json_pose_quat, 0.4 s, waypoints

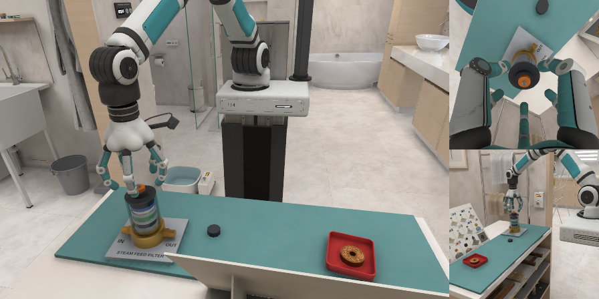R 633 -178 201, 0 -1 -100, 96 -29 1, 84, tips 0 -50 147, 47 -15 146, 29 40 147, -29 40 146, -47 -15 147. Base. Camera 1131 152 553, -86 -21 -46, -22 98 -4
{"arm": {"position": [0.633, -0.178, 0.201], "rotation": [0.004, 0.803, 0.596, 0.000], "gripper": 0.084, "thumb": [0.000, -0.050, 0.147], "index": [0.047, -0.015, 0.146], "middle": [0.029, 0.040, 0.147], "ring": [-0.029, 0.040, 0.146], "little": [-0.047, -0.015, 0.147]}, "base": [0.000, 0.000, 0.000]}

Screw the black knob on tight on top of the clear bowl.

{"arm": {"position": [0.615, -0.123, 0.210], "rotation": [0.001, 0.669, 0.744, 0.000], "index": [0.047, -0.016, 0.146], "middle": [0.029, 0.041, 0.147], "ring": [-0.030, 0.041, 0.146], "little": [-0.047, -0.016, 0.147]}}
